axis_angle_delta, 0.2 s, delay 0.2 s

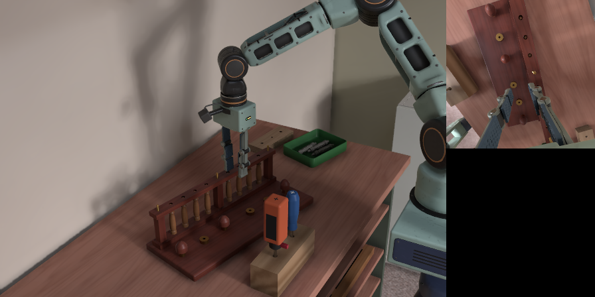R 543 22 165, 1 -1 -100, 97 -24 1, 37. Base. Camera -139 1143 938, 47 -74 -48, -85 -52 -4

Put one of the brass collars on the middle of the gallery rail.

position: -3.0 -1.2 -5.7; rotation: 0.26 0.96 -0.06 0.4
base: 0.0 0.0 0.0
